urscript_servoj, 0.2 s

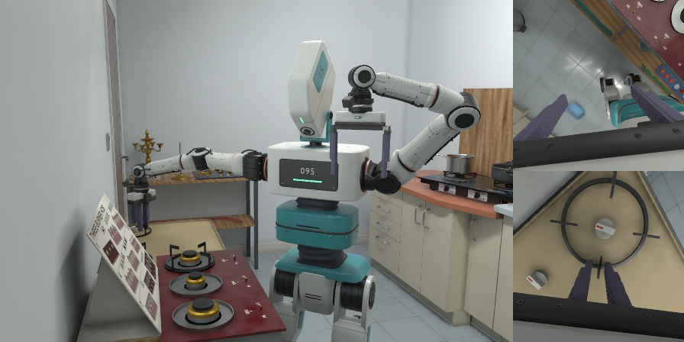R joints 90 113 -109 41 -75 78 21, 9 -821 40, 0 0 -100, -100 9 0, 25. L joints 159 44 -110 108 -36 105 -118, 286 200 416, 0 1 -100, 0 -100 -1, 128. Torso joints 390. Base. Camera 1514 491 638, -88 -44 -18, -44 90 -1
servoj([1.5721, 1.9726, -1.9088, 0.7095, -1.3089, 1.3545, 0.3686]) # right
rq_move(206) # right
servoj([2.7694, 0.7766, -1.9210, 1.8837, -0.6320, 1.8384, -2.0584]) # left
rq_move(0) # left
set_torso([0.390])
set_base([0.000, 0.000, 0.0000])

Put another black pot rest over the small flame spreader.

servoj([1.5713, 1.9762, -1.9084, 0.7132, -1.3091, 1.3540, 0.3687]) # right
rq_move(255) # right
set_base([0.000, 0.000, -0.0001])
